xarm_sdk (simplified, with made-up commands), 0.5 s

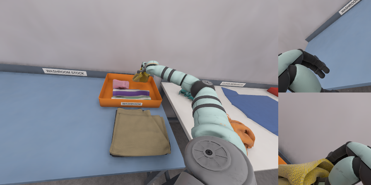R 674 -563 992, 45 -26 -86, 74 -43 52, 10, tips 12 25 105, 18 47 105, 3 48 105. L 500 401 1013, 18 0 -98, -98 1 -18, 36, tips 13 -15 105, 17 -63 105, 3 -63 105. Base. Head -40 29. Camera 174 -59 1308, 56 -57 -61, -63 -76 14
right.set_servo_cartesian([674.1, -562.8, 992.0, 148.8, -0.1, 59.5])
right.set_gripper_position(110)
right.move_thumb(12.0, 24.9, 104.7)
right.move_index(18.1, 47.5, 105.4)
right.move_middle(3.3, 48.3, 105.2)
left.set_servo_cartesian([500.2, 401.4, 1013.0, -169.9, 0.0, -90.6])
left.set_gripper_position(375)
left.move_thumb(12.6, -15.3, 104.6)
left.move_index(17.4, -63.4, 105.3)
left.move_middle(3.4, -63.4, 105.4)
base.move(0.0, 0.0, 0.0)
head.move(-40.1, 28.5)

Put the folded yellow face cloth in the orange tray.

right.set_servo_cartesian([686.9, -596.7, 976.8, 148.2, 0.1, 56.8])
right.set_gripper_position(70)
right.move_thumb(13.1, 27.3, 104.3)
right.move_index(17.9, 45.9, 104.9)
right.move_middle(3.3, 47.2, 104.7)
left.set_servo_cartesian([500.1, 401.6, 1013.0, -169.8, 0.0, -90.6])
left.set_gripper_position(379)
left.move_thumb(12.7, -15.0, 105.1)
left.move_index(17.3, -63.7, 105.4)
left.move_middle(3.4, -63.3, 105.5)
head.move(-40.0, 28.6)
